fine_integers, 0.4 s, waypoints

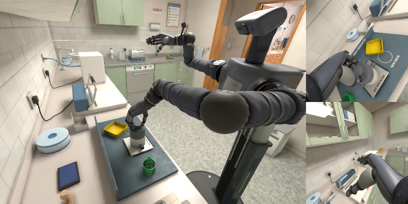R 479 -320 464, 81 28 -51, 52 -74 43, 96, tips 15 -12 123, 21 106 124, 4 106 125, -13 107 122, -28 104 102. L 565 49 144, 0 0 -100, -100 1 0, 31, tips 16 -24 124, 22 -70 126, 4 -70 125, -12 -63 122, -28 -66 110. Camera 540 604 550, -7 -89 -46, -100 6 4
47881,-32032,46388,24163,10930,15086,9600,1494,-1202,12307,2112,10564,12424,395,10633,12533,-1255,10668,12163,-2816,10436,10223,56500,4915,14359,-22116,22290,3,3092,1582,-2407,12433,2247,-6963,12589,373,-7035,12527,-1230,-6345,12182,-2789,-6596,10969

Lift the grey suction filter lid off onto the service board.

47950,-31998,46368,24167,10918,15080,9600,1492,-1200,12307,2112,10562,12425,393,10631,12533,-1256,10666,12164,-2816,10434,10224,56706,5063,14583,-29592,10501,-39,1635,1816,-5566,11328,2054,-4792,11956,432,-6013,12189,-1232,-6406,12185,-2781,-6580,10966
